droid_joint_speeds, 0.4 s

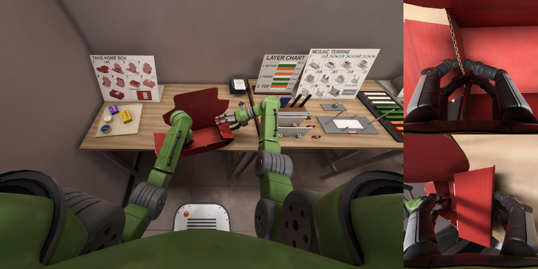R joints 14 5 61 28 90 -123 116, 574 -134 94, 7 73 -68, 19 -68 -71, 108, tips 17 -72 148, 18 52 148, -18 52 146, -18 -75 144. L joints -17 -23 70 59 35 -119 160, 492 97 35, 17 5 -98, 23 -97 -1, 0, tips 19 -6 137, 18 -20 145, -18 -8 140, -18 6 140. Torso joints 693. Base. Head 0 57. Camera 102 -2 726, 54 0 -84, 0 -100 0

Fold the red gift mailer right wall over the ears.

[-0.21, -0.50, 0.16, 0.56, -0.55, 0.52, -0.12, 0.16, 0.000, 0.002, 0.000, 0.000, 0.000, 0.000, 0.000, 0.005, 0.001, 0.000, 0.000, 0.000, 0.00, 0.01, -0.01, -0.01, 0.00, 0.00, 0.00, 1.00, 0.000, 0.000, 0.000, 0.000, 0.000, 0.000, 0.000, 0.000, 0.000, 0.000, 0.000, 0.000, 0.000, 0.000, 0.000, 0.000, 0.00, 0.00]
